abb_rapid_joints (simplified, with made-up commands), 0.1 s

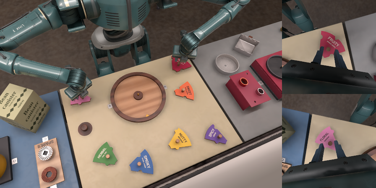R joints 94 71 -116 132 -94 87 -144, 258 -299 63, -27 -13 -95, -42 91 0, 34. L joints 81 62 -102 134 -95 91 44, 251 246 65, -27 14 -95, 48 88 0, 34. Torso joints 432. Base. Camera 753 -209 871, -42 20 -88, 38 93 3
T_ROB_R: MoveAbsJ [93.7,70.8,-116.5,131.9,-94.2,86.5,-143.8], v10, fine, tool0;
T_ROB_R: g_MoveTo 34.4;
T_ROB_L: MoveAbsJ [80.9,62.0,-102.3,134.4,-94.9,91.1,44.5], v10, fine, tool0;
T_ROB_L: g_MoveTo 34.3;
Set_torso [432.4];
Set_base [0.0,0.0,0.0];

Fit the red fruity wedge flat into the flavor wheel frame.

T_ROB_R: MoveAbsJ [93.8,70.8,-116.4,131.9,-94.2,86.6,-143.7], v20, fine, tool0;
T_ROB_L: MoveAbsJ [80.0,62.1,-102.8,134.3,-96.1,90.5,44.5], v40, fine, tool0;
